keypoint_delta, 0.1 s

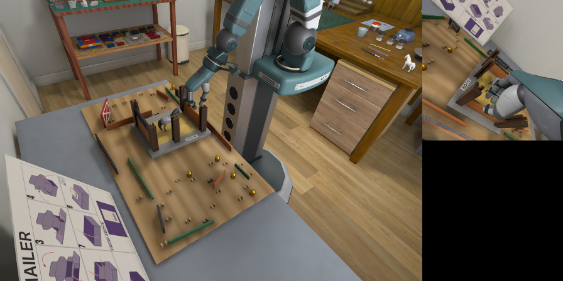R -18 534 723, 3 100 5, -90 5 -44, 13, tips 15 33 124, 24 61 125, 6 61 126. Base. Camera 653, 4 70 71, 100 -6 0

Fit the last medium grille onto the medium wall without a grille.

R487487515542491463529500477t500500500i499500500m500500500 B500500500
